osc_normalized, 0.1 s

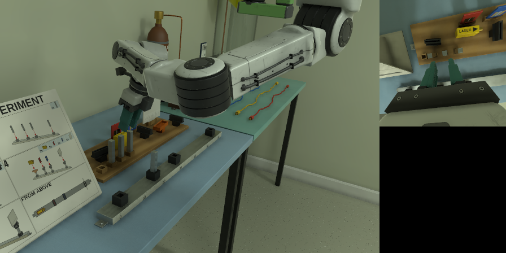R 800 122 144, 33 1 -95, 1 -100 0, 30. Base. Camera 209 901 541, 41 -83 -37, -88 -47 8

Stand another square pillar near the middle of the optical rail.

[0.043, -0.014, -0.026, 0.000, 0.000, 0.000, 0.36, 0.000, 0.000, 0.000]
